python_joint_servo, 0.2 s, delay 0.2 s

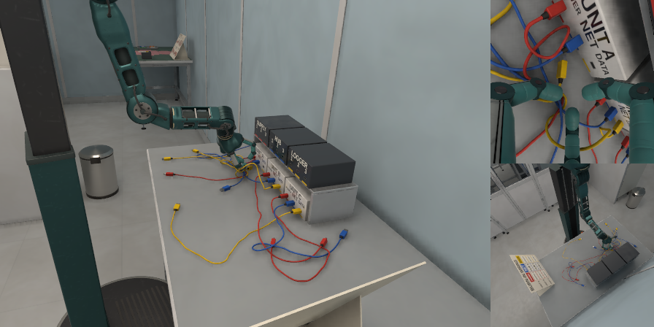R joints 14 6 81 35 -76 42, 520 -42 49, 59 -13 -80, 20 -93 30, 27, tips 0 -22 136, 19 11 137, -19 11 136. Torso joints 827. Base. Camera -112 -1034 596, 48 77 -42, 85 -52 3
arm.servo_j([0.239, 0.101, 1.408, 0.618, -1.323, 0.735])
arm.gripper.move(0.027)
arm.move_thumb(0.000, -0.022, 0.136)
arm.move_index(0.019, 0.011, 0.137)
arm.move_middle(-0.019, 0.011, 0.136)
torso.move(0.827)
base.move(0.000, 0.000, 0.000)

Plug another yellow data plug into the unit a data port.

arm.servo_j([0.287, 0.199, 1.263, 0.639, -1.470, 0.449])
arm.gripper.move(0.016)
arm.move_thumb(0.000, -0.016, 0.133)
arm.move_index(0.011, 0.006, 0.132)
arm.move_middle(-0.012, 0.007, 0.132)
